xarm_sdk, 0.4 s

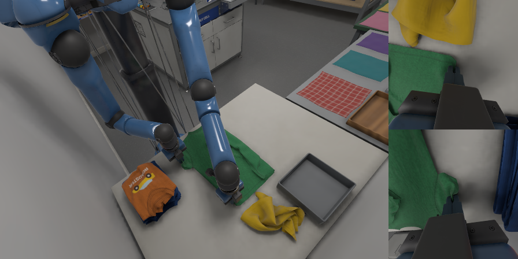R 327 -103 25, 0 7 -100, 0 -100 -7, 5. L 616 -53 20, 7 2 -100, 0 -100 -2, 4. Base. Camera 790 -223 796, -56 28 -78, 61 78 -16
right.set_servo_cartesian([326.7, -102.9, 24.9, -176.0, 0.2, 0.1])
right.set_gripper_position(43)
left.set_servo_cartesian([615.8, -53.4, 20.3, -179.0, -4.1, -0.1])
left.set_gripper_position(38)
base.move(0.0, 0.0, 0.0)

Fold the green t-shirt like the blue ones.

right.set_servo_cartesian([326.3, -84.2, 61.1, -172.1, 0.3, 0.0])
right.set_gripper_position(54)
left.set_servo_cartesian([614.4, -40.3, 49.6, -185.6, -4.3, 0.4])
left.set_gripper_position(51)
